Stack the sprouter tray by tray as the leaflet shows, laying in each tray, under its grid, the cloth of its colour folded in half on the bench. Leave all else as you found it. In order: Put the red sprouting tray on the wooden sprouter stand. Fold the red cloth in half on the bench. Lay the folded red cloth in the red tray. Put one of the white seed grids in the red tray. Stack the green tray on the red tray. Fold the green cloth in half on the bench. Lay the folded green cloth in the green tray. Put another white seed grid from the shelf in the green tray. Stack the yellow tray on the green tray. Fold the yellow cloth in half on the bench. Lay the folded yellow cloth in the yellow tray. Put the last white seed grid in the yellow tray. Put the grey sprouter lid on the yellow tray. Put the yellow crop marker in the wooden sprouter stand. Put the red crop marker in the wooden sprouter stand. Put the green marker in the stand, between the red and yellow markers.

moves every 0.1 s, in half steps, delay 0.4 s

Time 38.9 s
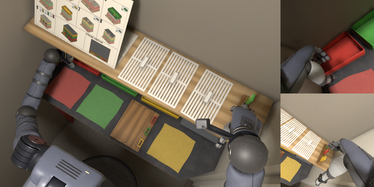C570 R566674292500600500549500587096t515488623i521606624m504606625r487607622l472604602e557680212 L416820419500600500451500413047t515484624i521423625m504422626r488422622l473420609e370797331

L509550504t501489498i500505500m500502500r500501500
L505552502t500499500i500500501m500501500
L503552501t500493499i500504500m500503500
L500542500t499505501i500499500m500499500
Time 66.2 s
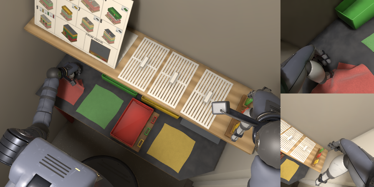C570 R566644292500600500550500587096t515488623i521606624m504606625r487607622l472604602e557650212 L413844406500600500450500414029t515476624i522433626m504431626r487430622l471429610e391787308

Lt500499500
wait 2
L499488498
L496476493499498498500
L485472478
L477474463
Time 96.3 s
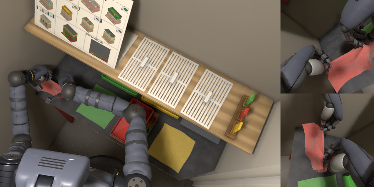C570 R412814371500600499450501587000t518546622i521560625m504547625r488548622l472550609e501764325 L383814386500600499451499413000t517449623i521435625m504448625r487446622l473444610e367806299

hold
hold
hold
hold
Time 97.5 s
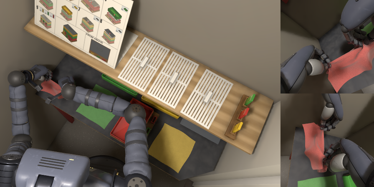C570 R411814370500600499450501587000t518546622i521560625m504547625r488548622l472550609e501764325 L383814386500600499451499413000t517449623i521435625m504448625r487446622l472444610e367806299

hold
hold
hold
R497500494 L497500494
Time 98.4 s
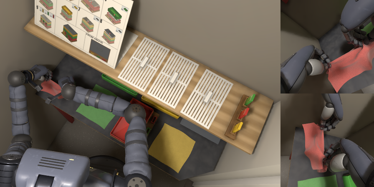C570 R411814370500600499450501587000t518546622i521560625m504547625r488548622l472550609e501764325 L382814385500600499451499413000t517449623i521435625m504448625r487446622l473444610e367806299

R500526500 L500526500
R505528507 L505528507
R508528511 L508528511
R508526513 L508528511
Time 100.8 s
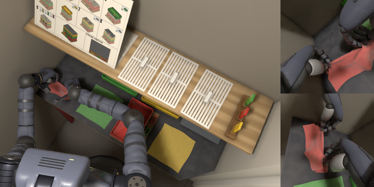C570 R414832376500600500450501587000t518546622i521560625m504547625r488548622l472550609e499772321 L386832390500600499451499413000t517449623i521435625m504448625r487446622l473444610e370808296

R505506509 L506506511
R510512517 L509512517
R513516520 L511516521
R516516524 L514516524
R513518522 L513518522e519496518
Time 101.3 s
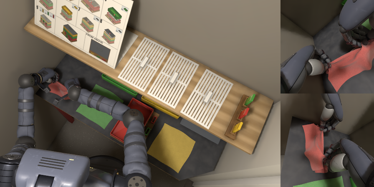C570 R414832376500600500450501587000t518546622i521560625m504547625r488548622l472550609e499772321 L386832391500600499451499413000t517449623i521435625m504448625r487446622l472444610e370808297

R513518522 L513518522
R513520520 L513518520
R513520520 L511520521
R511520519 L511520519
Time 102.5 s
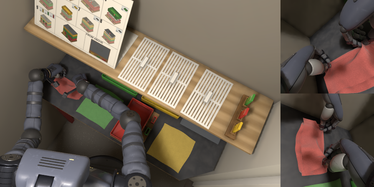C570 R421842387500600499450501587000t518546622i521560625m504547625r488548622l472550609e496774320 L392842402500600499451499413000t517449623i521435625m504448625r487446622l472444610e377805305

R497504492t498488501i500505500m500515500r500511501l498514501 L497504492t499514501i500499500m500488500r500488500l498488500
Rt497478503i500510501m500521501r499524501l499520500 Lt499523501i500495500m500485500r500484500l500486500
Rt497475504i500512501m500524501r500519500l500515500 Lt498530502i500493501m500485501l500490500
Rt499484502i500508501m500514500r500510499l501508499 Lt499520501m500488501r500492500l501492499
Rt500494500i500503500m500506499r501504499l502506499 Lt499510500m500493500
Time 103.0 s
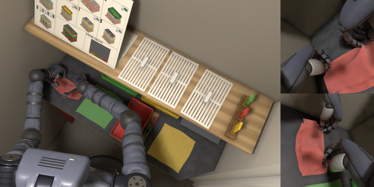C570 R421843387500600500450501587000t518546621i521560625m504548625r487551622l472553610e496774320 L392843401500600499451499413000t517449623i521435625m504448624r487444622l472442610e377806304

Rt500499500l501504499 Lm500497500
R500500500500500502500
hold
R500498500 L500496500
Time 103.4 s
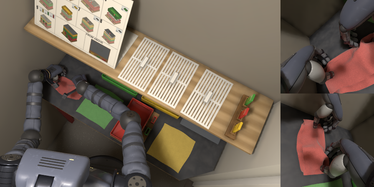C570 R420843387501600500450501587035t515522625i521572626m504572626r487570622l471570610e496774320 L392843401500600499451499413033t515477624i521428626m504430625r487429622l472428609e377806304

R500484500 L500484500
R500470500 L500470500
R502464500 L500464500
R500466498 L502466500
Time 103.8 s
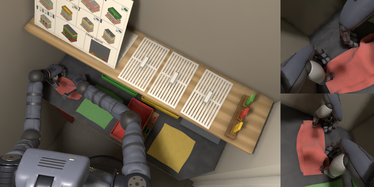C570 R420843387500600500450500587035t515522625i521572625m504572625r488572622l472574609e496774320 L392843401500600499451499413035t515478624i521428626m504429625r487428622l472426609e377806304

R500478500 L502480498
hold
hold
L500500500
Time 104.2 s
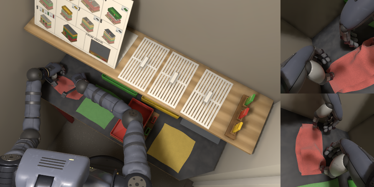C570 R420838387500600500450500587035t515522625i521572625m504572625r488572622l472574609e498772321 L392838401500600500451500413035t515478624i521428626m504429625r487428622l472426609e376805305

R500500498500498500500
R500500498500494500500 L502500502
R498500498500488500500 L505502503
R498504500500482500500 L507504505
R498506498500478500500e501492504 L507506505
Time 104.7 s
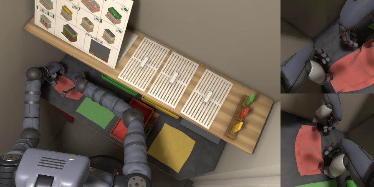C570 R420835387500600500450500586035t515522625i521572625m504572625r488572622l472574609e499771322 L392835401500600499451499413035t515478624i521428626m504429625r487428622l472426609e376805305

R498510498500476500500 L507508505500502500500
R498512500500474500500 L507512503
R498514498500476500500 L505516503
R498516498500478500500 L505518503
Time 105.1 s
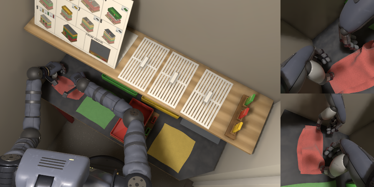C570 R420836386500600500441500581035t515522625i521572625m504572625r488572622l472574609e499771322 L393836402500600499451499413035t515478624i521428626m504429625r487428622l472426609e376805306

R498522498500484500500 L505520503
R498526500500490500500 L502524502
R498522500 L502522500
R500514500500498500500 L502516500
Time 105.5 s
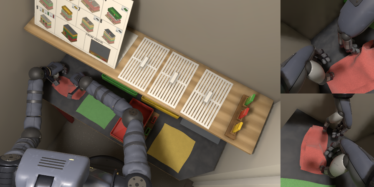C570 R419838386500600500428500569035t515522625i521572625m504572625r488572622l472574609e498771322 L394839403500600499450499414035t515478624i521428626m504429625r487428622l472426609e377804306

R500508500 L500508500
hold
hold
hold
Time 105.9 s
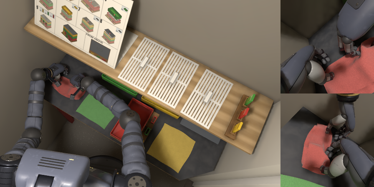C570 R419843386500600499423500564035t515522625i521572625m504572625r488572622l472574609e495773320 L394843403500600499450499413035t515478624i521428626m504429625r487428622l472426609e378805306

hold
R502502500 L502502500
R500504500 L502504500
L500506500
R500502500 L500504500
Rm500500501 L500502500
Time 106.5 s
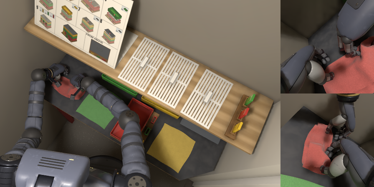C570 R419844386500600499423501564035t515522625i521572625m504572625r488572622l472574609e494773320 L394844403500600499450499413035t515478624i521428626m504429625r487428622l472426609e378805306

R502502500
R500502500 L500502500i500500499
hold
hold
L500502500t500500501
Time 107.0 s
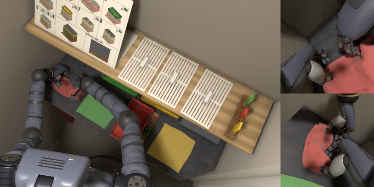C570 R419845386500600499423500564035t515522625i521572625m504572625r488572622l472574609e494774320 L394845403500600499450499413035t515478624i521428626m504429625r487428622l472426609e378805306

Rt500506500i500495500m500494500r500494500l500495500 Lt500496500i500503500m500505500r500505500l500506500
R500504500
Rr500494500l500495500 Lt500495500i500503501m500505500r500505500
Rt500505500i500495500m500494500r500494500l500495500 Lt500495500i500503501m500505500r500506500l500505500
R502506500t500505500i500495500m500494500r500494500l500495500 Lt500495500i500504500m500505500r500506500l500505500
Ri500495500m500494500r500494500l500495500 Lt500494500i500506500m500505500r500506500l500505500
Rt500505500i500494500m500494500r500494500l501495500 Lt500494500i500506500m500505500r500506500l500505500
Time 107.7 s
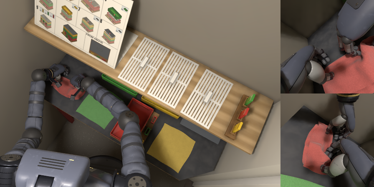C570 R419845386500600500423500564028t515526625i521568625m504568626r488568622l472570609e494774320 L394845403500600499450499413031t515477624i521430625m504432625r487431622l472431609e378805306

Rt500505500i500494500m500494500r500494500l501495500 Lt500493500i500505500m500505500r500506500l500504500
Rt500505500i500494500m500494500r500494500l500495500 Lt500492499i500506500m500505500r500506500l500505500
Rt500505499i500493499m500493499r500494500l500495500 Lt500491499i500506500m500505500r500506500l501504500
Rt500505500i500492499m500493499r500494500l500495500 Lt500492499i500506500m500505500r500506500l501504500
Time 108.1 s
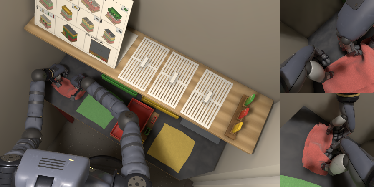C570 R419845386500600500423500564017t515531625i521564626m504563626r488561622l472564609e494774320 L394845403500600499450499413023t515474625i521435625m504438625r487438622l472436609e378805306

Rt500505500i500492499m500493499r500494499l500495500 Lt500493500i500507500m500505500r500506500l500504500
Ri500498499m500494499r500495499l500495500 Lt500494500i500506500m500505500r501506500l500504500
Rt500506500m500494500l500495500 Lt500493500i500507499m500505500l500504500
Rt500507500m501494500l500495500 Lt500494499l500505500
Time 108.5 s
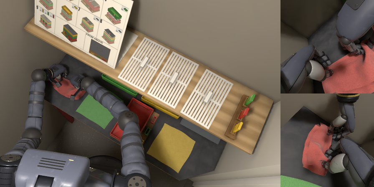C570 R419845386500600500423500564007t515536625i521559626m504557626r488554622l472558609e494774320 L394845403500600499450499413011t515468625i521442626m504444625r487445622l472442609e378805306

Rm501498499 L500506502t501486496i500507497m500504498l500505500
Rt500507497i500496499m501496498 Lt502478492i499511496m501506497
Rt500517494i499490497m501492496 Lt502472489i498514494m501508496
Rt501524491i499486496m501489496 L502504502
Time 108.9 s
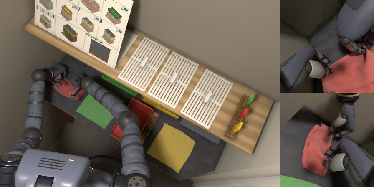C570 R419845386500600500423500564000t515540625i521557626m503552626r488548621l472552609e494774320 L394845403500600499450499413001t515465626i521449626m504449626r488452622l472446609e378805306

Rt502526489i499485495
Rm501489495
hold
hold
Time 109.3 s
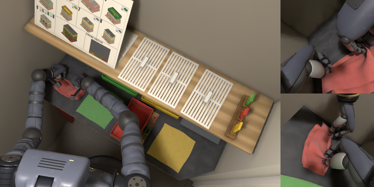C570 R419844386500600500423500564000t516542625i521556626m504552626r488547621l472549609e494774320 L394845403500600499450499413000t515463625i520450625m504451626r488453622l472451609e378805306

R504506497 L498506502
hold
L498504502
R502508500
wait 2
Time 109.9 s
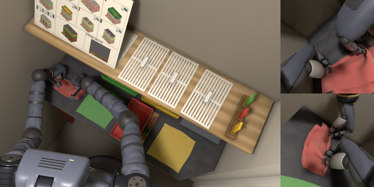C570 R419844386500600500423500564000t516543625i521556626m505551627r488547621l472549609e494774320 L395845403500600499450499414000t514463625i517451625m504451626r488453622l472451609e378805306

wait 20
R504494497 L498492500
R503480495 L498476498
R503460493500500498500 L497456494
R502444488500502498500 L494440489502500500500
R501438482500506498500 L495434482504506499500
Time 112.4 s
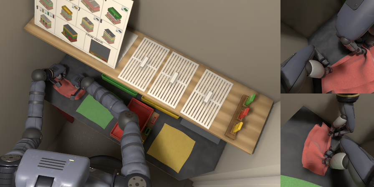C570 R419844386500600500423500564000t516543625i521556626m505551627r488547621l472549609e494774320 L395845403500600499450499413000t514463625i517451625m504452626r488453622l472451609e378805306

R501442476498510500500 L497438480506512497500
R502446469498512500500 L499442476505514495500
R501448464500512500500 L500446474505516495500
R500452456500510500500e531480508 L502450469506516497500
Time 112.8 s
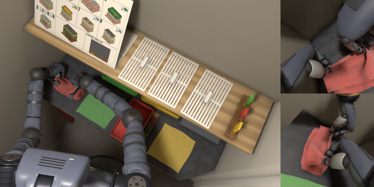C570 R419837385501600500423501564000t516543625i521556626m505551627r488547621l472549609e499771322 L394837401500600500450500413000t514463625i517451625m504451626r488453622l472451609e377805305

R501458451500512500500 L505454467506518497500
R503468451500514498500 L507464467507520495500
R503476451498514498500 L509472466507522493500
R505482453498516500500 L512480468507522491500
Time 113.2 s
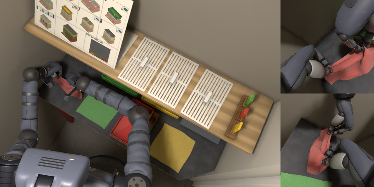C570 R419825379500600500429500570000t516543625i521556626m505551627r488547621l472549609e506767323 L395825396503600503442504419000t514463625i517451625m504451626r488453622l472451609e373805303

R505486453498516500500 L516484469506524489500
R507490452498516498500 L520486471506524489500e502506488
R510492454498514498500 L522486471507524491500e506508487
R512492454498514500500 L526488470509524491500
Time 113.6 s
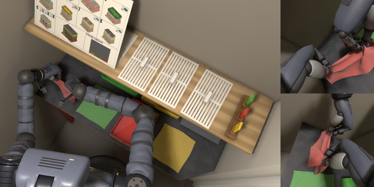C570 R419817369500600500436500577000t517543625i521556626m505551627r488547621l472549609e511765324 L397817389507599507431510428000t514463625i517451625m504452626r488453622l472451609e370806300

R511494452500516500500 L530490469508524489500
R513494452500516498500 L534492469506524489500
R513496452498514498500e506504497 L534494471507524491500
R512498460498512500500 L531496477507520493500
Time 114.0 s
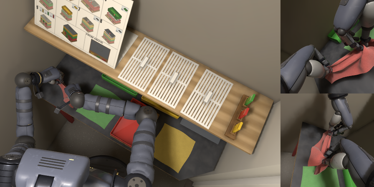C570 R421814359500600500445500584000t517543625i521556626m505551627r488547621l472549609e514766323 L402814383516598510421519442000t514463625i517451625m504452626r488453622l472451609e370808297

R510500470500508500500 L524498482505514493500
R504502483 L513500492
R501502494498500498500
L498498502502502500500
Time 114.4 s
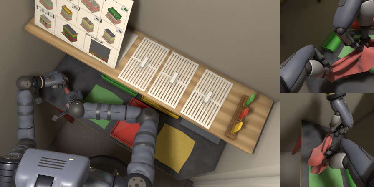C570 R424813350500600500455500590000t517543625i521556626m505551627r488547621l472549609e516768322 L409813376525596511414528457000t515463625i517451625m504452626r488453622l472451609e371809294

R498500498
hold
hold
hold
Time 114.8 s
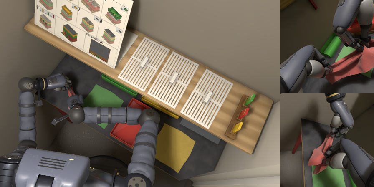C570 R425813346500600500459500591000t517543625i521556626m505551627r488547621l472549609e516769321 L413813373529595511412531463000t515463625i517451625m504452626r488453622l472451609e372810293

hold
hold
hold
hold
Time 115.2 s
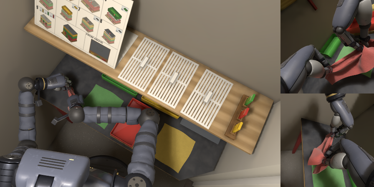C570 R425813346500600500459501591000t517543625i521556626m505551627r488547621l472549609e516769321 L413813373529595511412531464000t515463625i517451625m504452626r488453622l472451609e372810293

hold
hold
hold
hold
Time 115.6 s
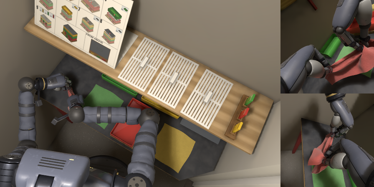C570 R425813346500600499459501591000t517543625i521556626m505551627r488547621l472549609e516769321 L413813373529595511412531464000t515463625i517451625m504452626r488453622l472451609e372810293

hold
hold
hold
hold
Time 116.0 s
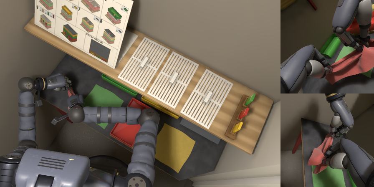C570 R425813346500600499459501591000t517543625i521556626m505551627r488547621l472549609e516769321 L413813373529595511412531464000t515463625i517451625m504452626r488453622l472451609e372810293

hold
hold
hold
hold
